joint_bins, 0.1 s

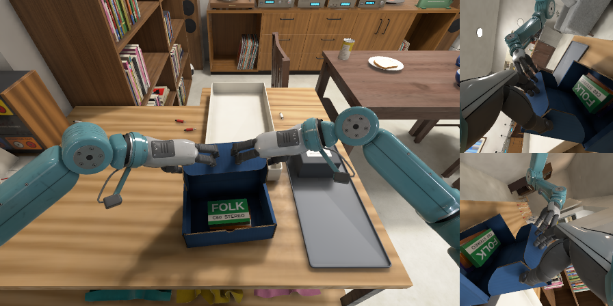R joints 47 33 -40 103 86 -60 -63, 495 -55 205, 37 36 -85, -16 93 32, 67, tips 15 3 124, 21 83 126, 4 87 125. L joints 42 41 -42 116 70 -50 -41, 479 76 204, 45 -27 -85, -7 94 -33, 67, tips 14 -3 124, 21 -83 126, 4 -87 125. Torso joints 340. Base. Head 0 46. Camera 137 0 597, 70 0 -72, 0 -100 0

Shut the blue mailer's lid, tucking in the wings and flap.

128 128 128 128 128 128 128 140 128 125 128 128 129 128 128 129 129 126 129 130 127 132 131 126 140 129 131 128 128 127 128 128 128 128 128 128 128 128 128 128
